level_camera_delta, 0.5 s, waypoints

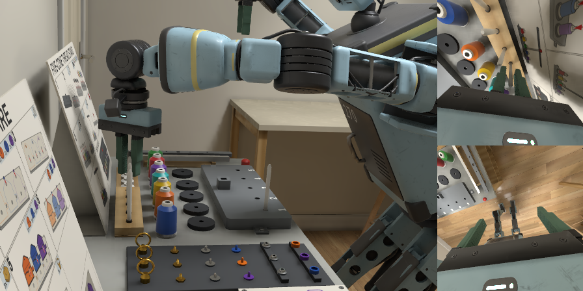R 70 47 1444, 0 100 0, -7 0 100, 110. L -152 306 956, 1 100 0, -91 1 41, 18. Base. Camera 383, 2 25 97, 100 -7 0

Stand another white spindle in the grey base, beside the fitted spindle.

L500488500500500500482 B500500500
